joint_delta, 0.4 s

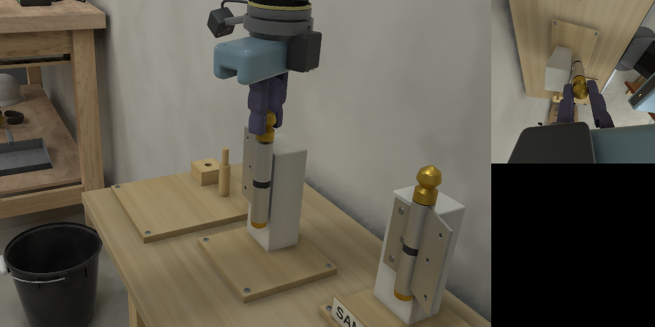R joints 14 33 13 81 -30 79 42, 619 -61 174, 0 -1 -100, -91 -43 1, 20. Torso joints 460. Camera 332 -520 371, 44 79 -43, 88 -47 5

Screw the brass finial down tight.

R435497380497574498945491
